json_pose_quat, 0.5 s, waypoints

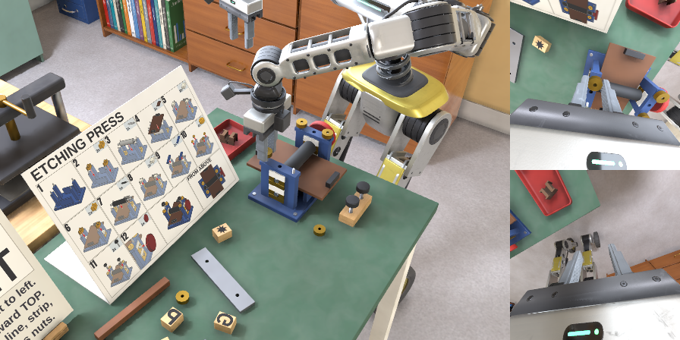R 304 -235 1042, 0 0 -100, 0 -100 0, 48. L 498 79 982, 0 0 -100, -96 -28 0, 24. Base. Camera 1111 743 1761, -48 -55 -68, -75 66 0
{"right": {"position": [0.304, -0.235, 1.042], "rotation": [0.002, -1.000, 0.000, 0.000], "gripper": 0.048}, "left": {"position": [0.498, 0.079, 0.982], "rotation": [0.000, -0.801, 0.598, -0.002], "gripper": 0.024}, "base": [0.000, 0.000, 0.000]}

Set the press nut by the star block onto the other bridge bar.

{"right": {"position": [0.305, -0.235, 1.042]}, "left": {"position": [0.498, 0.079, 0.970], "gripper": 0.000}}
